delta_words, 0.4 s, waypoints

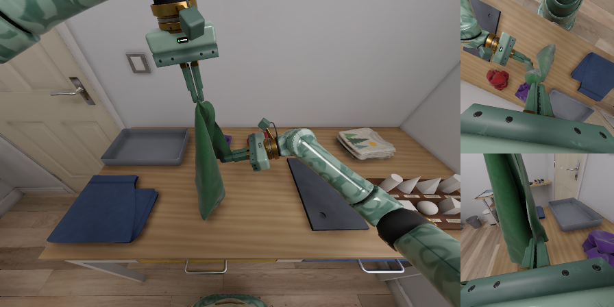R -5 372 344, -93 36 6, 3 -8 100, 2. L -73 163 338, 9 100 3, -97 10 -22, 2. Base. Head 0 46. Camera 597, 0 72 70, 100 0 0

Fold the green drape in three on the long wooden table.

R right 29 up 33 away 13 tipaway 5 cw 2 tipright 9 close 2 L left 17 up 12 away 14 tipaway 2 ccw 12 tipright 6 close 2 B500500500
